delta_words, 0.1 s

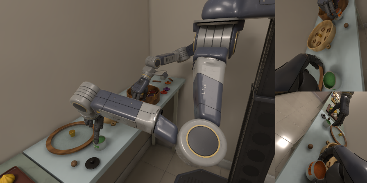R -7 393 761, -11 99 8, -63 0 -78, 44, tips 15 16 124, 24 76 125, 6 74 125, -10 41 61, -21 40 55. L -177 379 491, -14 99 -1, 12 0 -99, 73, tips 15 -3 125, 24 -91 126, 6 -91 125, -10 -40 66, -22 -39 59. Base. Camera 448, -2 39 92, 100 5 0

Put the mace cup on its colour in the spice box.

R right 2 up 38 away 7 cw 1 close 15t501517497i499490498m500491498r500500498l500500499 L right 0 tipaway 0 open 1t500500500i500500500m500500500r500500500l500500500 B500500500
